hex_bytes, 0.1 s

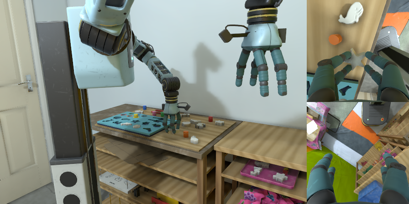R 237 91 535, 0 100 0, -4 0 100, 112, tips 19 -66 131, 19 66 131, -19 66 131, -19 -66 131. L 76 384 1088, 1 100 0, -44 0 -90, 30, tips 19 24 130, 19 -22 130, -19 -22 130, -19 24 131. Base. Camera 452, -1 22 98, 100 4 0

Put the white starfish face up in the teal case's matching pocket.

8008008008008008000008008008008008008008008008008008008006FB77E7EE80680682FDD6800800800800800800800800800800800800800800800
